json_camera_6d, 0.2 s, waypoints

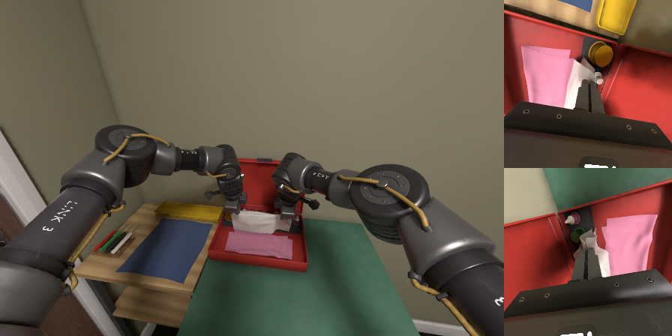R 131 182 724, 7 64 77, -14 77 -63, 3. L -58 167 751, 6 64 77, 14 -77 62, 2. Base. Camera 610, 0 -89 -45
{"right": {"position": [0.131, 0.182, 0.724], "rotation": [0.988, 0.064, -0.138, -0.137, 0.767, -0.626], "gripper": 0.003}, "left": {"position": [-0.058, 0.167, 0.751], "rotation": [-0.989, -0.067, 0.134, 0.136, -0.769, 0.625], "gripper": 0.002}, "base": [0.000, 0.000, 0.000]}

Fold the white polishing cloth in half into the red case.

{"right": {"position": [0.128, 0.211, 0.714], "rotation": [0.988, 0.070, -0.135, -0.141, 0.755, -0.640], "gripper": 0.006}, "left": {"position": [-0.062, 0.196, 0.741], "rotation": [-0.989, -0.064, 0.135, 0.136, -0.758, 0.638], "gripper": 0.000}, "base": [0.000, 0.000, 0.000]}
